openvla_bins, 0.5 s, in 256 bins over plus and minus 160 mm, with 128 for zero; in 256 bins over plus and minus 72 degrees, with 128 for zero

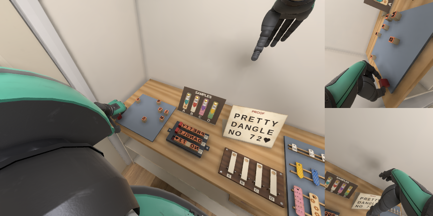R 285 -174 367, 3 67 74, 60 -60 52, 96, tips 15 -12 123, 21 106 124, 4 106 125, -13 107 122, -28 104 102. L -244 39 705, -33 37 87, -64 59 -49, 13, tips 15 -26 124, 16 -65 126, 7 -43 74, -10 -40 66, -22 -39 59. Base. Head 37 46. Camera 1388, -3 -67 -74

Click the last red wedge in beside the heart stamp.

128 128 128 128 128 128 255 128 128 128 128 128 128 128 128 128 128 128 128 128 128 128 128 129 130 128 128 128 0 129 114 124 130 143 123 128 128 126 128 128 126 129 128 126 128 128 128 128 128
